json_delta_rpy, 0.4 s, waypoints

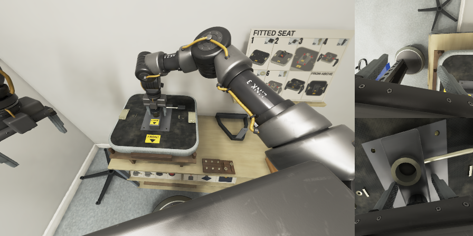R 589 -28 260, 0 0 -100, -32 -95 0, 75. L 379 314 452, -11 12 -99, 81 -56 -16, 110. Base. Head -15 50. Camera 125 -20 754, 62 -17 -77, -26 -97 0

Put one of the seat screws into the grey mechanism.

{"right": {"position": {"x": -2.8, "y": -6.9, "z": 106.8}, "rotation": {"roll": 0.0, "pitch": -0.1, "yaw": 0.0}}, "left": {"position": {"x": -0.2, "y": 0.0, "z": 0.2}}, "base": {"forward": 0.1, "left": 0.0, "turn_left": 0.0}}
